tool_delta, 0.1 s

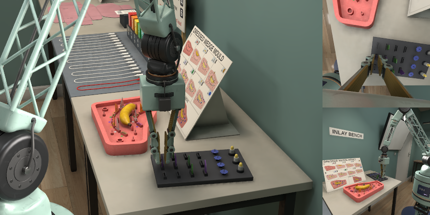R 3 793 1373, 0 100 0, 99 0 13, 14. Base. Camera 1653, 0 42 91, 100 0 0

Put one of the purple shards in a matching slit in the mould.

R500500500500500500486 B500500500
